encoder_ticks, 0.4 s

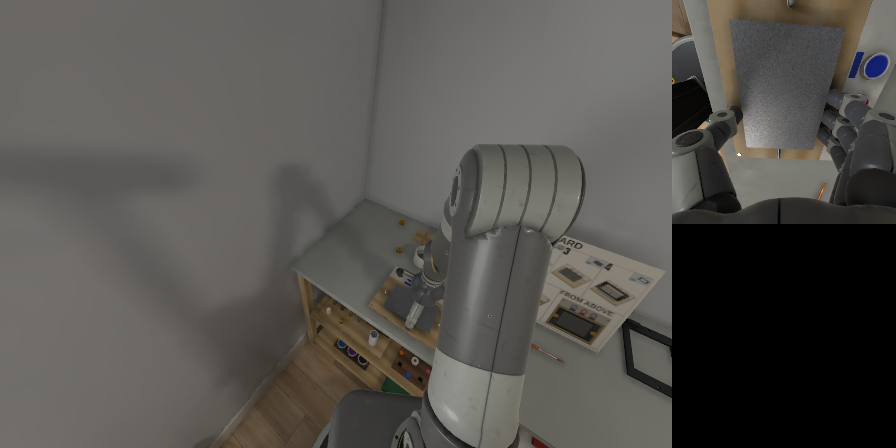R joints -5 25 -15 130 7 29 -1, 459 -65 41, 2 -1 -100, 87 -49 2, 108, tips 0 -68 175, 30 63 178, 0 63 178, -30 62 178. Torso joints 732. Base. Camera 23 166 808, 73 9 -68, 12 -99 0
1992,2331,1873,3531,2131,2381,2042,108,0,-68,175,30,63,178,0,63,178,-30,62,178,732,0,0,2048

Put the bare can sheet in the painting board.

1992,2330,1873,3532,2131,2380,2042,110,0,-70,175,30,65,178,0,64,178,-30,64,178,732,0,0,2048
